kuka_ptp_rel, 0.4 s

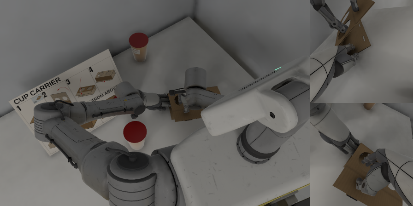R joints 18 20 -52 121 19 -111 76, 412 -68 99, -45 9 -89, 87 -19 -46, 57, tips 18 44 128, 25 117 133, 6 118 134, -12 118 130. L joints 55 38 -97 97 67 -26 -18, 503 50 -5, 1 5 -100, 2 100 5, 40, tips 30 -104 101, 29 -155 104, 4 -165 110, -19 -156 106. Torso joints 923. Base. Camera -51 238 1162, 45 -16 -88, -36 -93 -1

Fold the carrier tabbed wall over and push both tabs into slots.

R: PTP_REL {A1 2.32, A2 1.63, A3 0.99, A4 -6.50, A5 14.54, A6 3.26, A7 1.17}
R: GRIP(58.5)
R: SET_thumb({thumb_x -1.8, thumb_y -10.1, thumb_z 5.9})
L: PTP_REL {A1 0.00, A2 0.02, A3 0.03, A4 0.06, A5 -0.04, A6 -0.05, A7 0.05}
L: GRIP(24.6)
L: SET_middle({middle_x 0.2, middle_y -1.0, middle_z 0.0})
